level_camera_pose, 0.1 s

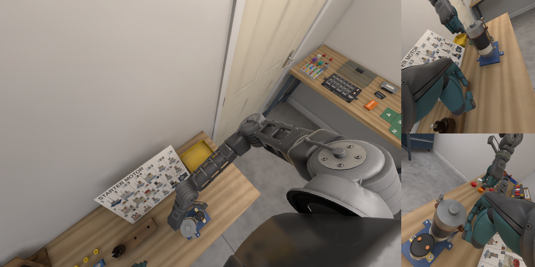R -88 829 -52, 6 100 -4, -56 0 -83, 0, tips 18 36 106, 19 56 108, 7 44 67, -10 41 59. L -251 854 -254, -1 100 0, -37 0 -93, 6, tips 18 -32 106, 18 -62 108, 6 -44 74, -10 -40 65. Base. Camera 1026, 0 90 43, 100 0 0
R478707237506600496444500417000t500500500i500500500m500500500r500500500 L437714186499600500463500407006t500500500i500500500m500500500r500500500 B500500500

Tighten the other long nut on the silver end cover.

R478707237506600496441500419000t503523484i505477482m500500497r500501499 L437714187499600500463500407006m500501500
